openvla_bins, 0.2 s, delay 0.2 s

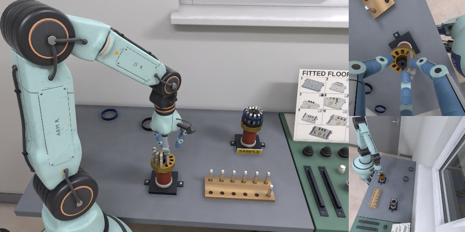R -21 99 976, 4 78 62, -91 28 -31, 25, tips 0 -34 147, 13 6 149, -12 5 149. Base. Camera 1755, -1 -79 -62

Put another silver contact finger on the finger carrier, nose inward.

128 128 128 128 128 128 18 128 128 128 128 128 128 128 128 128 128 128 128
